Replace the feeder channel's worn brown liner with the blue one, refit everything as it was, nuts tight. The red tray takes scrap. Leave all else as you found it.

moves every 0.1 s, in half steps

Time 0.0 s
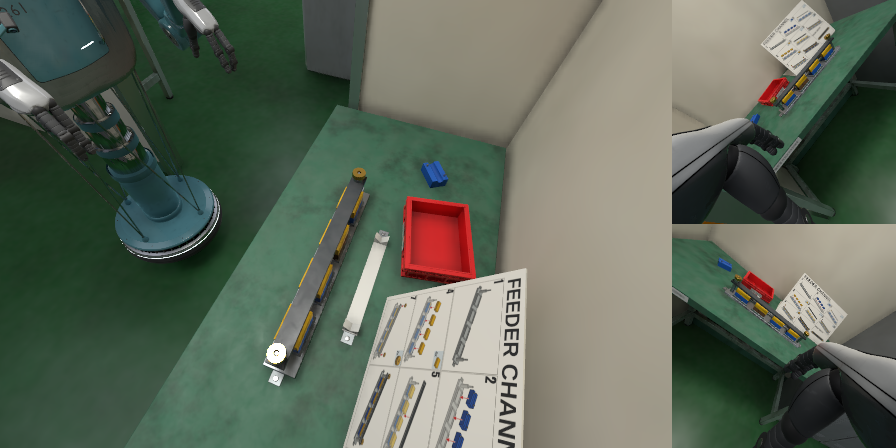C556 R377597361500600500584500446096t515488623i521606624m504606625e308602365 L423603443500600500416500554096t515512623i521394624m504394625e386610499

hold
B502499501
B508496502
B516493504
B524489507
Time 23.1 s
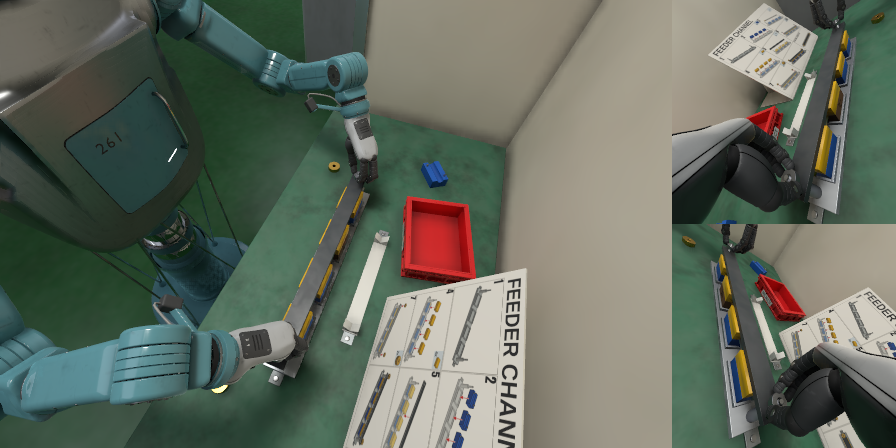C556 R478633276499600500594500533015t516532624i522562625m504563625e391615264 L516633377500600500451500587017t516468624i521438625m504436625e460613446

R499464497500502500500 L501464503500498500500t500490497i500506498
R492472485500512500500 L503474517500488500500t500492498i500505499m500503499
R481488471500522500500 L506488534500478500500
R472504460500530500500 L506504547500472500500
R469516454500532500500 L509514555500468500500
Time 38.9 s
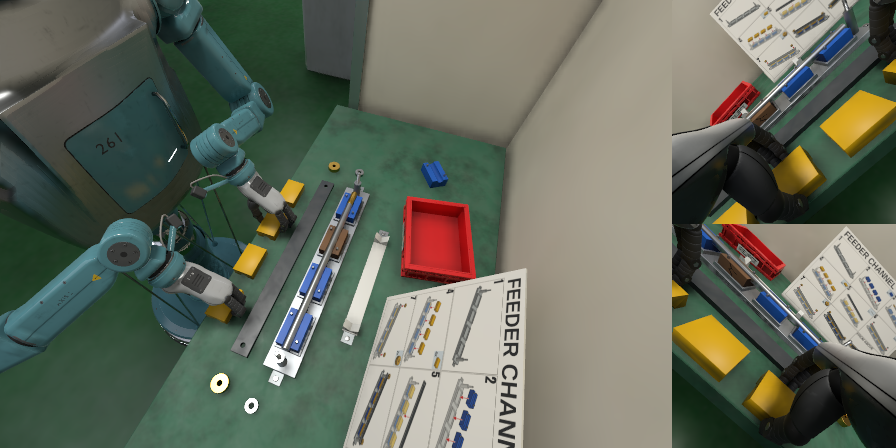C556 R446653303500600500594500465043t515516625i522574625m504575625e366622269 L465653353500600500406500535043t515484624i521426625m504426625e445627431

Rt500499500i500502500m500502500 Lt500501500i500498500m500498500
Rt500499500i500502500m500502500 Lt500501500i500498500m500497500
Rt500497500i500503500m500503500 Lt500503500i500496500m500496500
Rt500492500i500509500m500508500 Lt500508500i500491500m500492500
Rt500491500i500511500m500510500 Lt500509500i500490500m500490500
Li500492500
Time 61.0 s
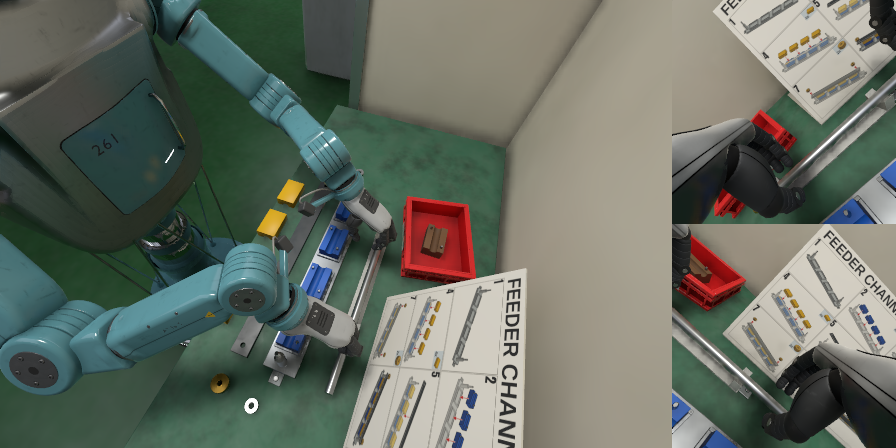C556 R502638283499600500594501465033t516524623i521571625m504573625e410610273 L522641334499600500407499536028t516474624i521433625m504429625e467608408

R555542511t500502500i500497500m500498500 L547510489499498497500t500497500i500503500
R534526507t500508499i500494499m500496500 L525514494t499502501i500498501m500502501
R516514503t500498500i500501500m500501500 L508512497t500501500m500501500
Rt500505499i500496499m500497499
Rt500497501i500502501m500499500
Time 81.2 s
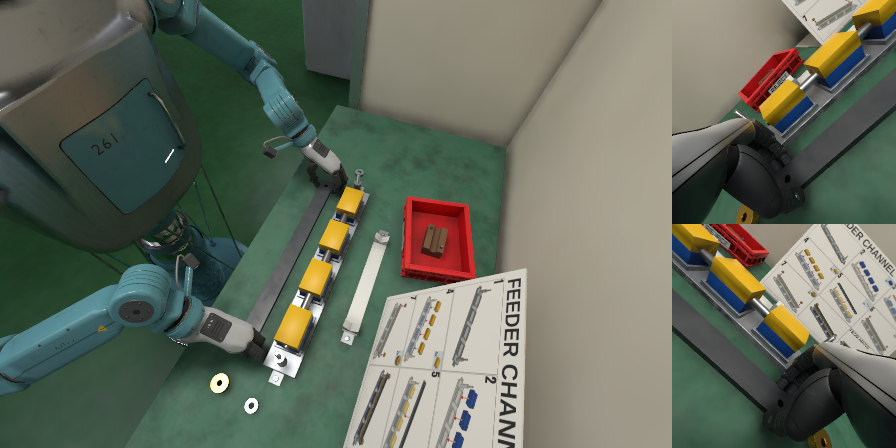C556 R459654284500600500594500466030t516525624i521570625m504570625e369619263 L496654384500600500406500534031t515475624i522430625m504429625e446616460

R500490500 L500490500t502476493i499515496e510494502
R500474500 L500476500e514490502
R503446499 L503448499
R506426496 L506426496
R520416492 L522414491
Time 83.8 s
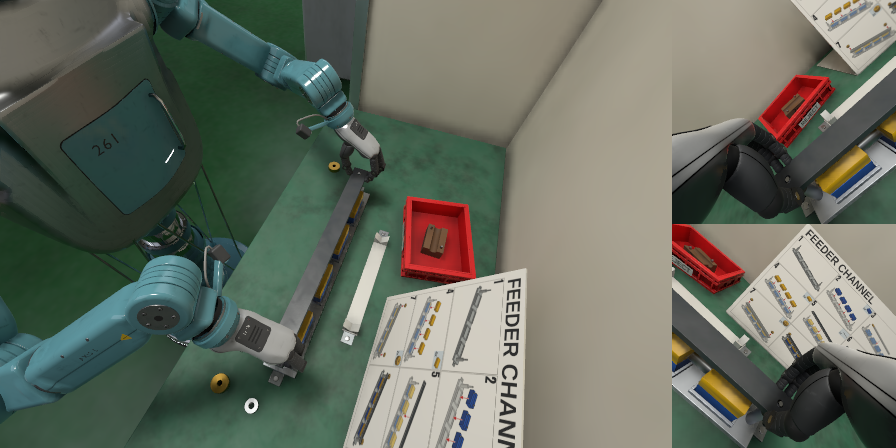C556 R478633276500600500594500466030t515525624i521570625m504570625e392613262 L516633376500600500406500534031t515475624i521430625m504429625e463609447

R500510500 L497510501
R499510502 L497510501
R499510502 L500510500
R500510500 L500510500
R500510500 L500510500
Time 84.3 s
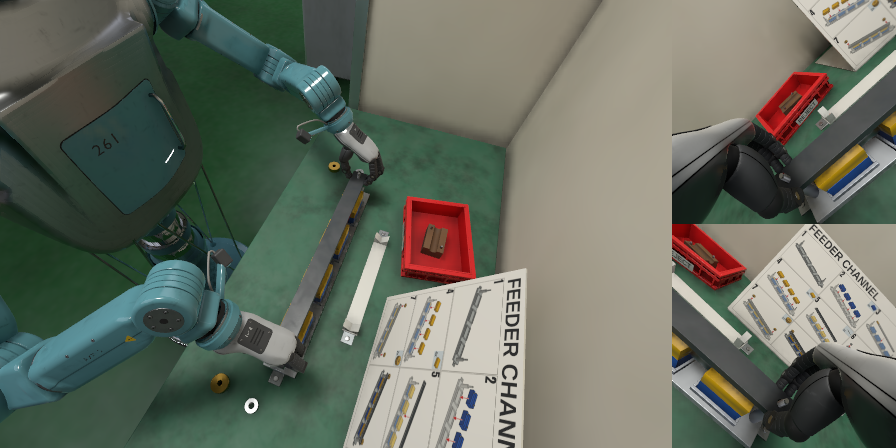C556 R479636276500600500594500465030t515525624i521570625m504570625e391614263 L516637376500600500406500534031t515475624i521430625m504429625e462610447

R500510500 L500510500
R500510500 L500510500
R500510500e495498497 L500510500
R497506501e495498496
Re497498496
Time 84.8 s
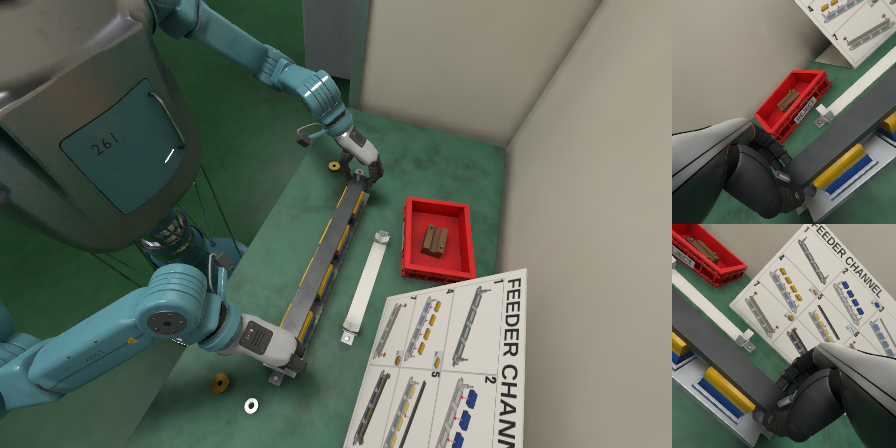C556 R478639276500600500594500465030t515525624i521570625m504570625e390614263 L516639376501600500406501534031t515475624i521430625m504429625e461611447

R500502500
Lt504476493
R500504500t501521494i500486496m500493498 L500504500t503480494i499513497m501507498
R500502500t500509498i500494499m500497499 Lt501491498i500506499m500503499
Rt500499500i500501500m500501500 L500502500t500501500i500499500m500499500
R500500500t500499500m500501500 L500500500t500501500
R500498500t500499500i500502500m500502500 Lt500501500i500498500m500498500
R500486500t500498500i500502500m500502500 L498488499t500502500i500498500m500498500
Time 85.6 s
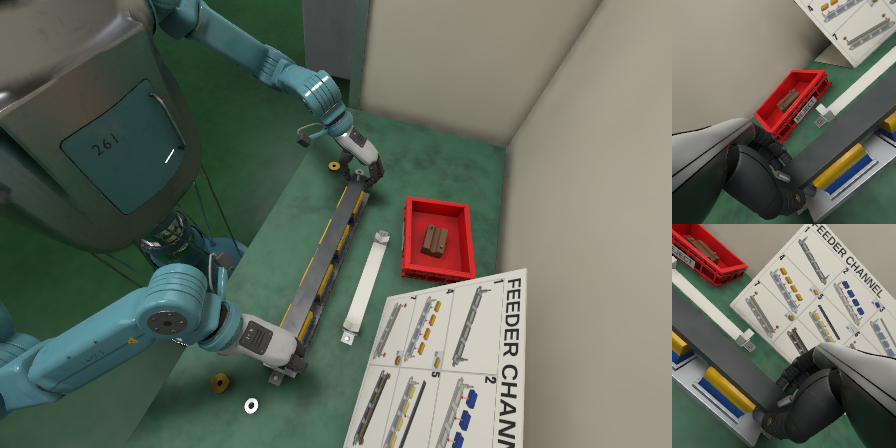C556 R478638276500600500594500466035t515522624i521572625m504572625e390614262 L516638376500600500406500534035t515477624i521427625m504427625e461611447

R499474497t500499500i500501500m500501500 L499474502t500500499i500500499m500499500
R489474481i500499500m500499500 L503472521t500499500i500501500m500501500
R474484461 L509484546t500501500e497480543
R460504444500502500500 L510504567500502500500
R454524434 L513524579
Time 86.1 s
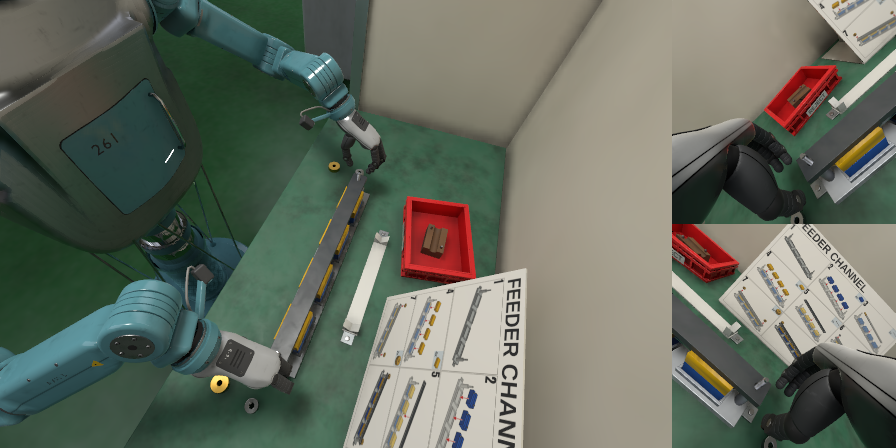C556 R472635267500600500594500465035t515521624i521572625m504572625e385611258 L518635387500600500406500535036t515478624i521428625m504427625e460607455

R456546439 L513546575
R466558451 L511558561
R480554468i500501500 L506554538
R491540487m500501500 L503540517500502500500
R497524496 L502522505
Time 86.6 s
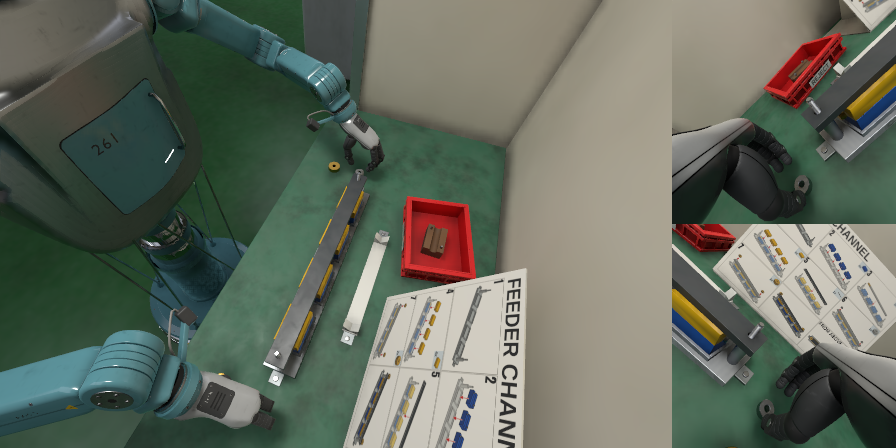C556 R466648258500600500594500465036t515521624i521572625m504572625e372611255 L520647398500600500407500535036t514479624i521428625m504427625e453607465

L500510500
hold
hold
R501510498 L498510499
R501522498t500502500i500497500m500498500 L498522499502500501500t501499500i500502500m500502500
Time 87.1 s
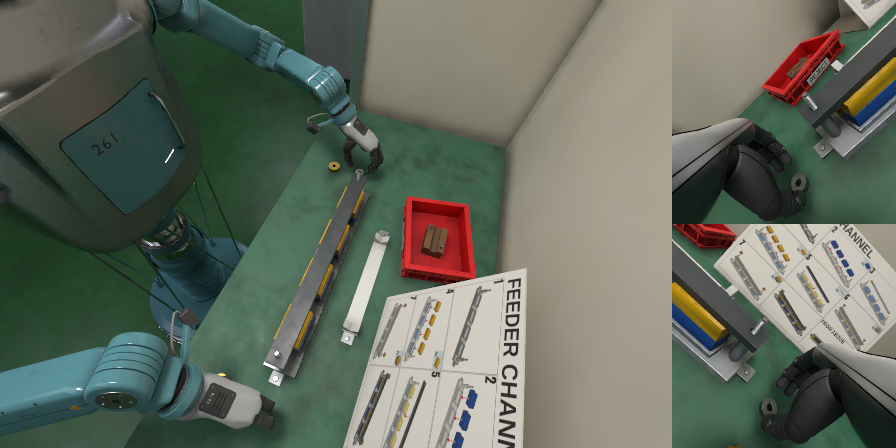C556 R466649258500600500594500465036t515522624i521573625m504573625e372612256 L519650398500600500406500535036t514479624i521428625m504427625e452607465

R498530499t500504500i500495500m500496500 L498530499t501497500i500504500m500505500
R500526500t500507500i500493500m500493500 L500526500t501494500i500506500m500507500
R500518500t500511500i500489500m500489500 L500518500t500490500i500511500m500511500
Rt500503500i500499500m500498500 Lt500491500m500505500
Rt500504499i500497499m500499500 Lt500492501i500504500m500505500
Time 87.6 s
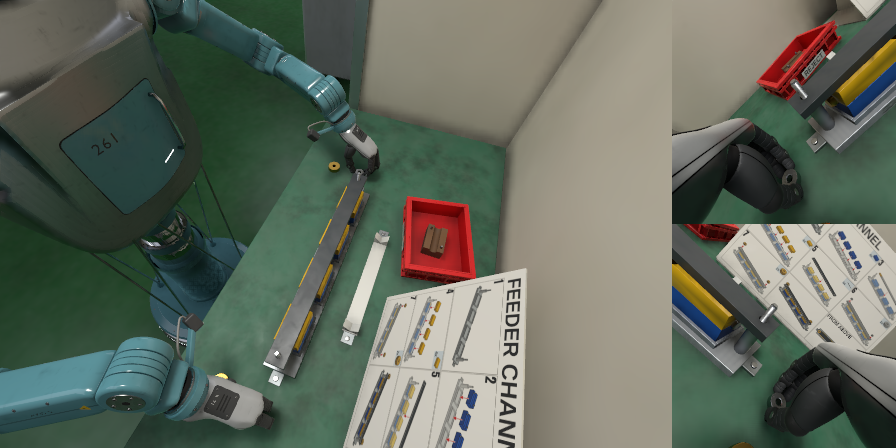C556 R466654258500600500594500465020t515530624i521564625m504564625e371613257 L520654398500600500407500535018t515470624i521438626m504437625e451609464

R500500500t500506498i500495498m500500499 Lt500501500m500501500
L500502500t500498499i500503499m500502499
Rt500503500i500497500m500499500 Lt501496497i500505498m500503498
Rt500501500 Lt501494498
Rt501503499 Lt501492499i499505499m500504500
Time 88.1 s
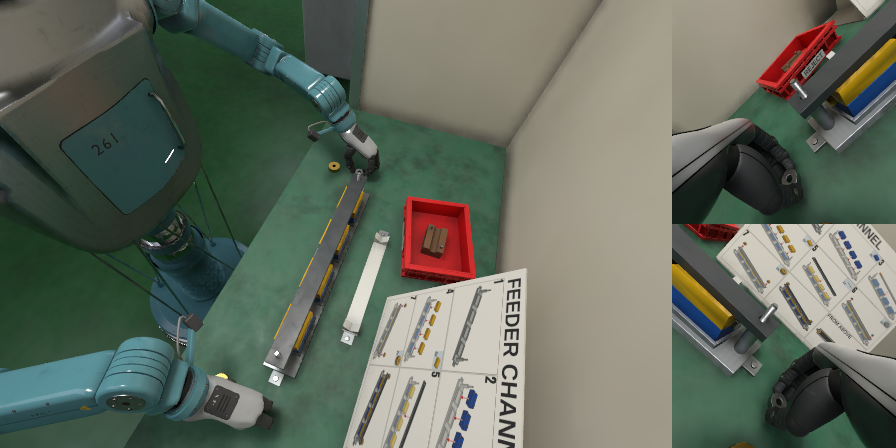C556 R466654258500600500594500465018t515530624i522563625m504564625e371613257 L520654398500600501407500535017t515471624i521439625m504439625e451609464

R500498500t501501500i499499500 L500498500
R500488500t501503500i499497500m500499500 L500488500
R500474500i500497499 L500474500t500493498m501503499
R503452504t500504499m500498500 L500452496
R506432510500502500500i500496499 L498434486
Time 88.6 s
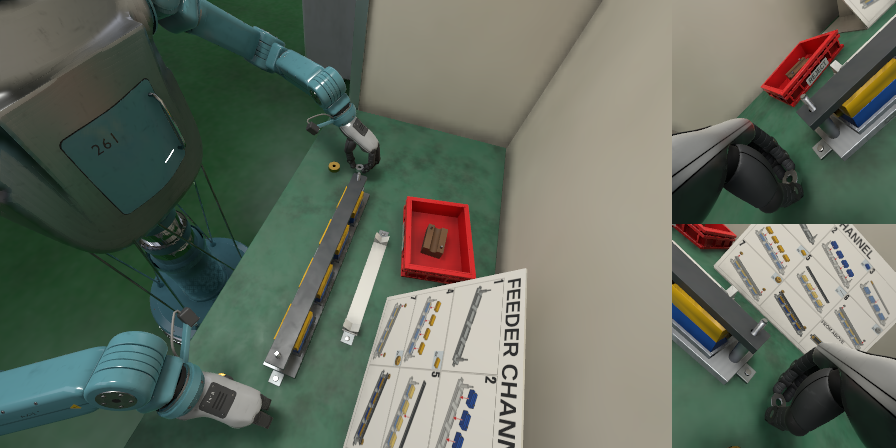C556 R467647259500600500594500465018t515530624i521563625m504564625e372612256 L519647397500600501407500535017t515470624i521439625m504439626e453608464

R517424524 L495426469
R528426540 L493428450
R537434553t501505499 L491434436
R542446560t501506499m500498499 L489444430
R540462556 L489458435
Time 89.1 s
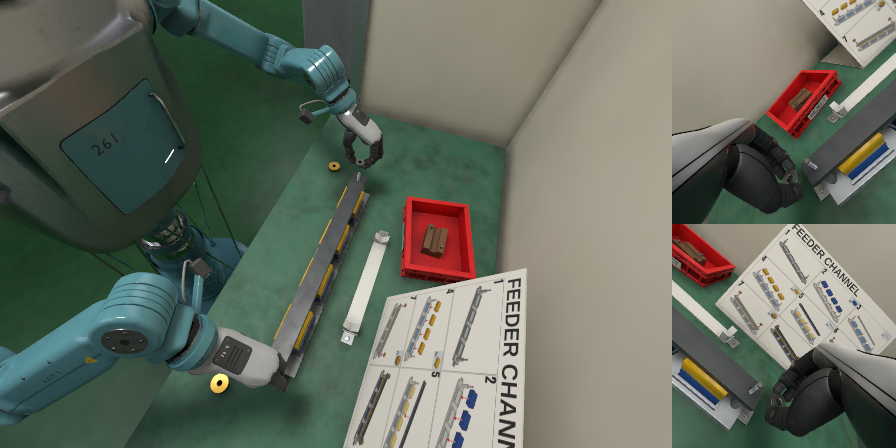C556 R475629271500600500593500464017t516531624i521562626m504563625e386610258 L517630383500600501406500535017t515470624i521439625m504439626e462607454

R533478547t501506498i500495498 L491474445
R520494527t500507498 L495492469
R506506510t500506499i500496499 L499506488
R499508502 L500508500
hold
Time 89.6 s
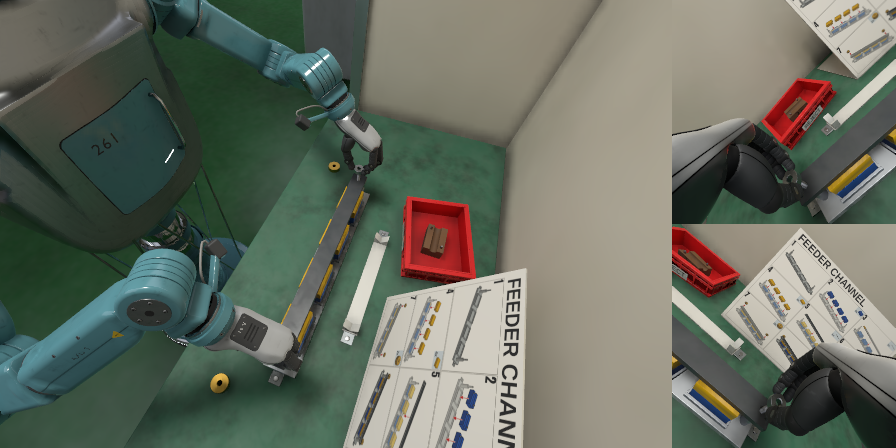C556 R478629276500600500593500464017t515531624i522562626m504563625e393611261 L516629377500600501406500535017t515470624i521439625m504439626e464607447

Ri499496499
hold
L500502500
R501502498 L501504498500498500500
R501504498500498500500 L504506497
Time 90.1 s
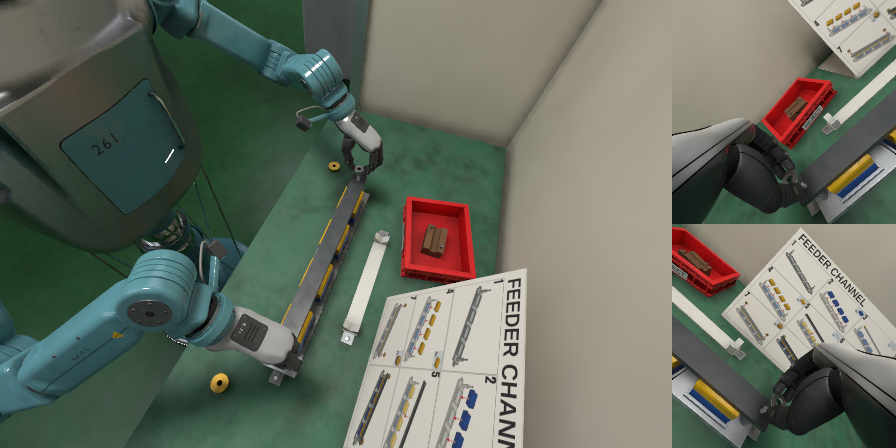C556 R478629276500600500593500464017t515531625i521562626m504563625e393611261 L516629377500600501406500535017t515470624i521439625m504439626e464607447

R500508500 L501508498
R500510500 L500510500
R500512500 L500512500
R500512500 L500512500
R500514500 L500512500
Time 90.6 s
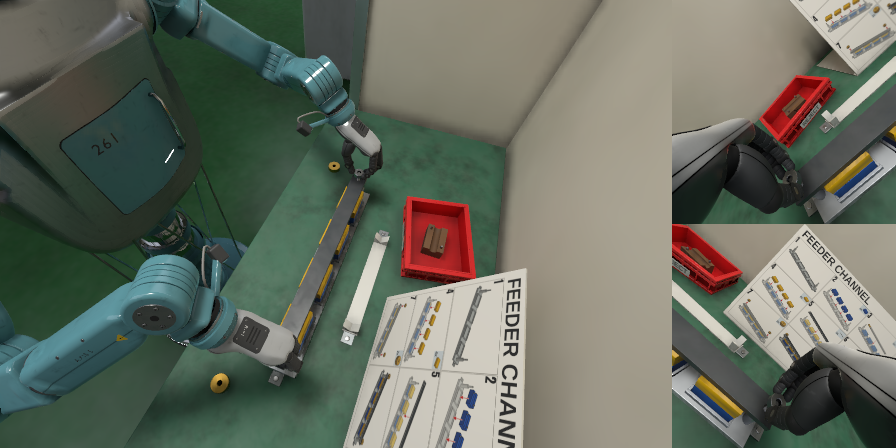C556 R478632276500600500594500465017t515531625i521562626m504563625e392612261 L517632377500600501406500535017t515470624i521439625m504439626e463608447

R500512500 L500512500
R500512500 L500512500
R500510500 L500512500
R500510500 L500510500
R500512500 L500510500
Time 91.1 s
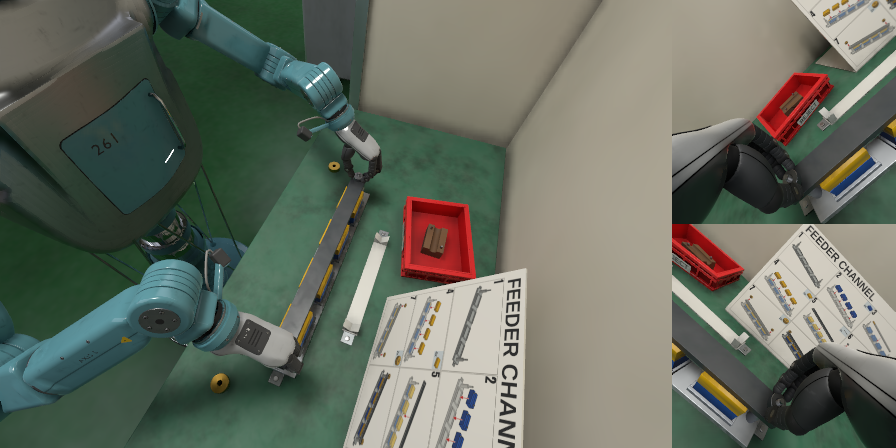C556 R478635276500600500594500465017t515531625i521562626m504563625e391613262 L517635377500600501406500535017t515470624i521439625m504439626e462609447

R500512500 L500510500
R500508500 L500508500
hold
hold
R500502500499500502500t501504499i500497499m500499500 Lt500495499i500502499m500502499
Rt500501500i500499500m500499500 L500502500t500499500i500501500m500501500
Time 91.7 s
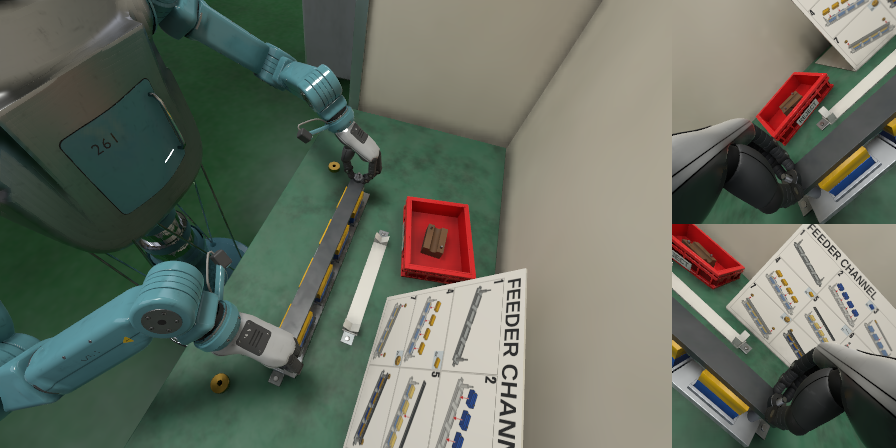C556 R478636276500600500594500465017t515531625i521562626m504563625e390613262 L517636377500600500406500535017t515471624i521439625m504439625e462610447

R500500500t500499500i500501500m500501500 Lt500501500i500499500m500499500
R500498500t500498500i500502500m500502500 L500498500t500501500i500498500m500498500
R500486500t500498500i500503500m500503500 L500488500t500502500i500497500m500497500
R496472498t500501500i500499500m500500499 L498474504t500499500i499500500m501500500
R479464492t500496500i500504500m500504500 L490462517t500504500i500496500m500496500e508482520
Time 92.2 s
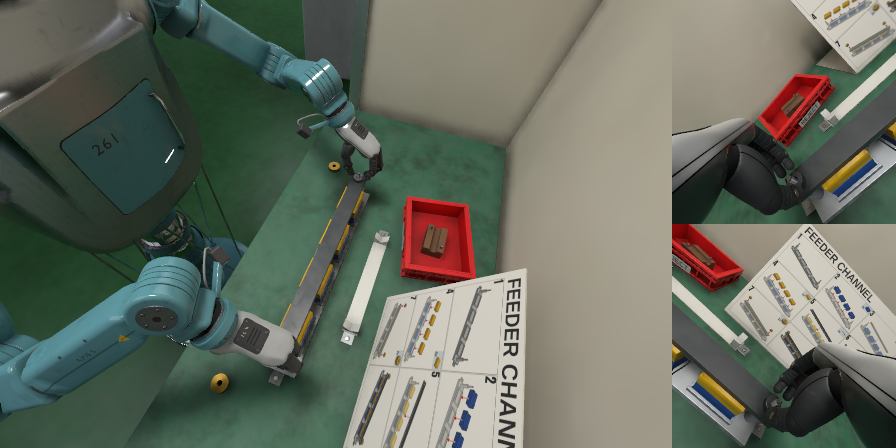C556 R478632275500600500594500465021t515529625i521564626m504565625e391612262 L516632377500600500406500535021t515473625i520437625m505437626e463609447

R458466486t500491500i500509500m500509500 L479464534t500509500i500490500m500489500
R437490479t500486500i500515500m500514501e439490469 L469492552t500514500i501485500m500484500
R422516474m500510500e413492468 L463528564t500509500m500488500
R418532472i500506500e400490472 L461546568500500500500
R422540474 L461548568
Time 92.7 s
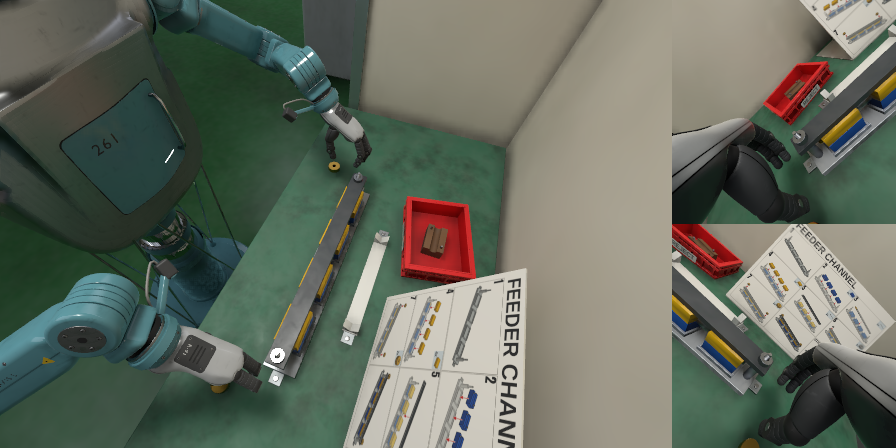C556 R459634269500600500594500465049t515515625i521579626m504579625e374610254 L507636392500600500406500535049t515485625i521422625m504421626e455606463

R437552479 L465550565
R454562485 L469550556
R476554491 L481544535
R491538496 L490534515
R498520499 L498518504
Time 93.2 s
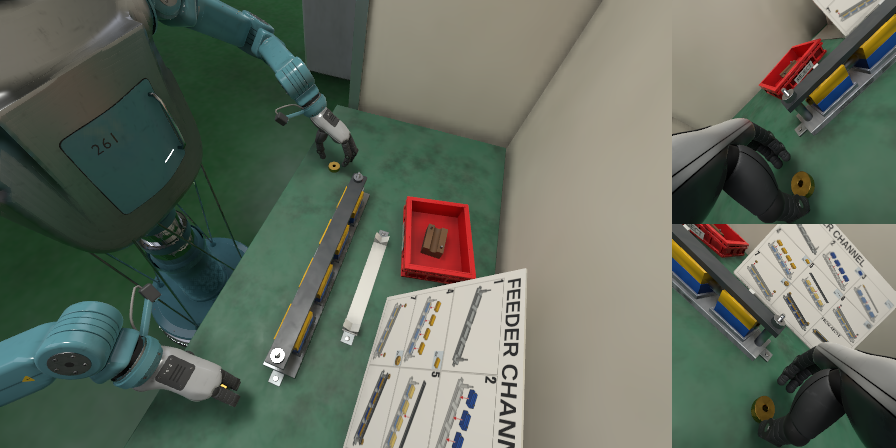C556 R451646266500600500594500465049t515515625i521579626m504579625e359609254 L502646402500600500406500535049t515485625i521421625m504421626e445603475

L500506500
hold
hold
R499514502 L500512500497500501500
R498528504t500505499i500496499m500497500 L502526501497502501500t500495500i500503500m500503500
R499534502i500498499m500499500 L501532503t500496500i500501500m500501500
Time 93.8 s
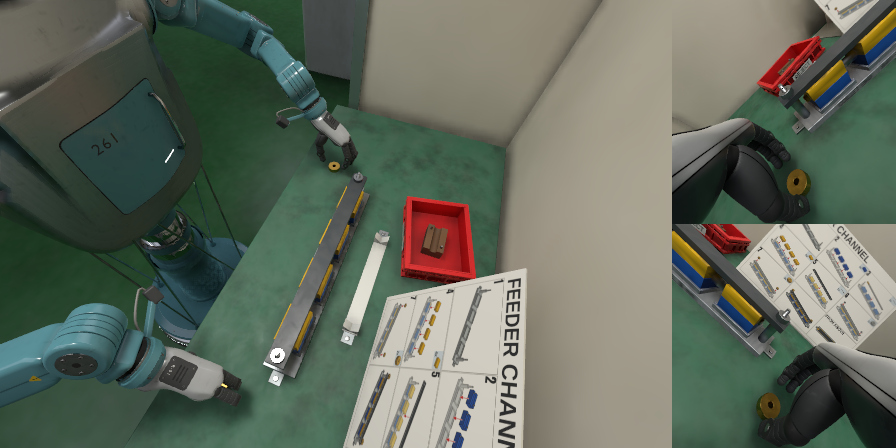C556 R451649267500600500594500465048t515516625i521578626m504578625e358610255 L502649402500600499406500535048t515484625i521422625m504422626e443604475

R500530500t500510499i500495499m501498500 L500528500t501491499i500505499m500503499
R500520500t500504500i500496500m500496500 L500520500t500495500i500504500m500505500
Rt500508500i500491500m500490500 Lt500491500i500509500m500510500
R500502500t500508500i500490500m500488500 Lt499492500i500511500m500512500
Rt500500501i500498500m500498500 L500500500t500498500i500502500m500501500
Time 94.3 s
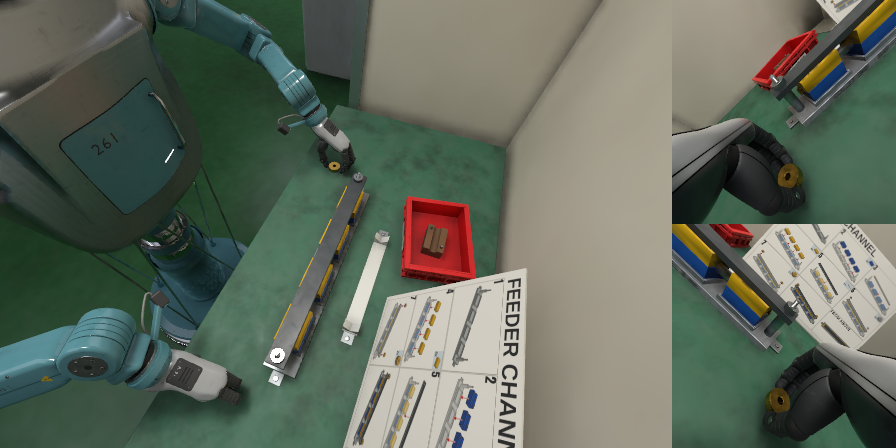C556 R451654267500600500594500465027t515526624i521568625m504568625e357611256 L502653402500600499407500536027t515474625i521431625m504432626e442605475

Rt500505498i500498499m500501499 Lt501493498i500503499m500500499
Rt501513496i499494498m500500498 Lt501486496i499506498m500501498
R500498500t502517495i499491498m500497499 L500498500t501485495i499508497m500503498
R500488500t501509498i500494499m500499500 L500488500t501489497i499509498m500505499
R504474502t501509498i500491498m500497500 L502474496i500509498
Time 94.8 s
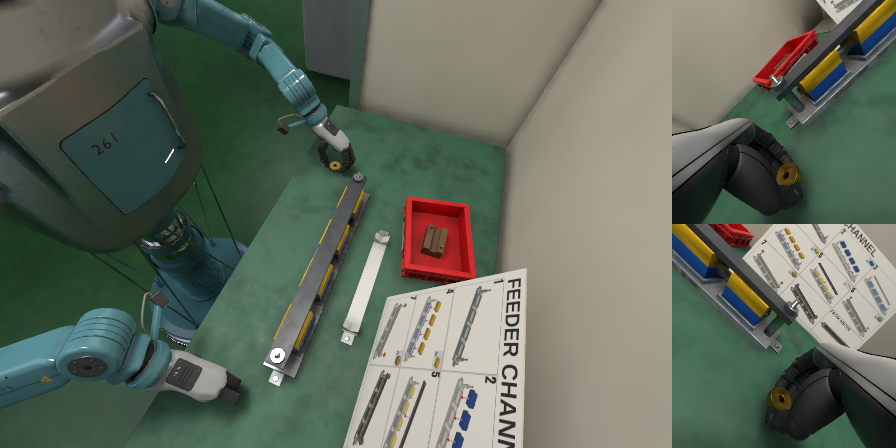C556 R451653266500600500594500465025t515529623i521569625m504569625e357611256 L502653402500600499407500536025t515471623i521431625m504431625e442605475

R517452506i500490498m500495499 L510452483
R537434511 L518434467
R558428519t501512497i499490498 L530428446t501487497i499509498m500505498
R573428524t502515496i499489497 L539430432t501485496i499510497m500506498
R579430524t502517496i499488497m501495499 L542432427t502483495i499511497
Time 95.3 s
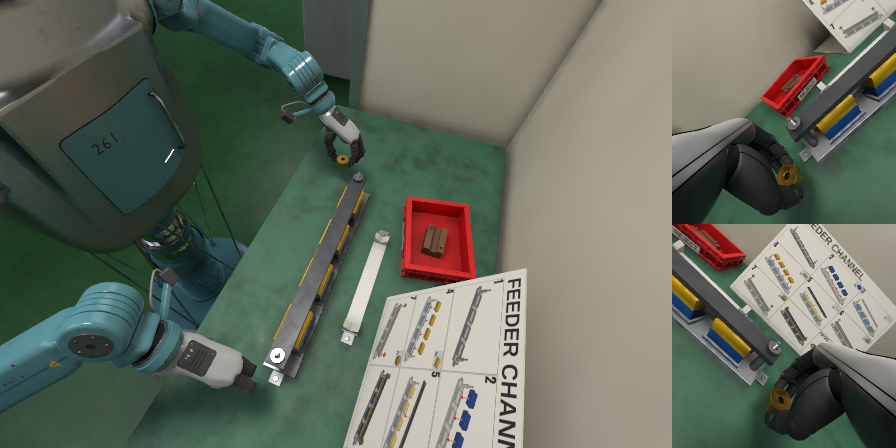C556 R462637270500600500594500465025t515528624i521568625m504568625e373612256 L508637392500600499406500535024t515471624i521432625m504432625e453607465

R577434524t502517495 L541434429
R569454522t502517495i499487496m501494498 L535454435t502482495i500512497m500506498
R556478518m500494498 L529478448
R532498511 L516498470
R511508505501500498500 L505508489
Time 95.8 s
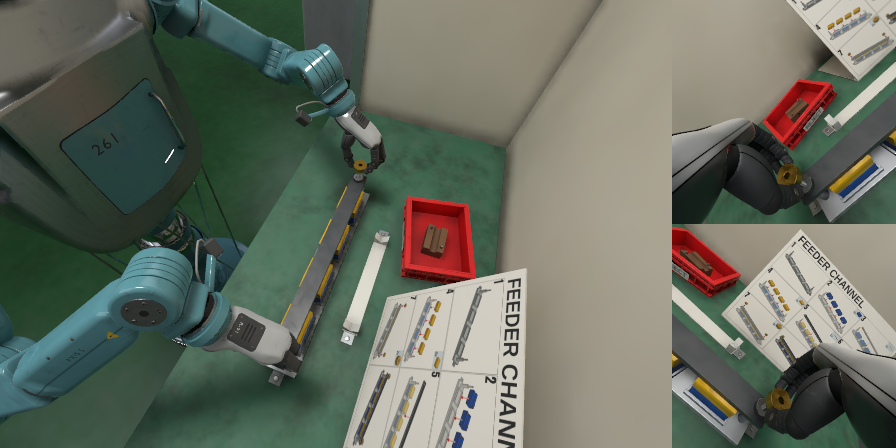C556 R478627275499600500594501465024t515528624i521567625m504568625e393610261 L516627377499600500407499535024t515471624i521433625m504432625e465607447

R500508500 L500508500
R498504499
hold
hold
hold
R499502502 L497502501
